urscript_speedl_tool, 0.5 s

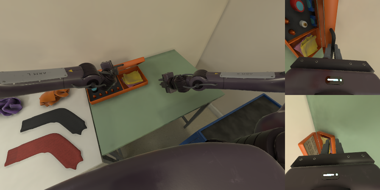R 121 528 478, -33 67 66, 30 74 -60, 20. L -180 432 504, -11 42 90, -19 -90 40, 10. Base. Head -16 54. Camera 640, 0 82 58, 100 0 0

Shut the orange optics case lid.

speedl(in_tool([0.000, 0.000, 0.000, 0.00, 0.00, 0.00]), a=5) # right
rq_move(209) # right
speedl(in_tool([-0.008, -0.096, -0.025, 0.04, 0.00, -0.02]), a=5) # left
rq_move(236) # left
set_base([0.000, 0.000, 0.000])
set_head([0.00, 0.00])
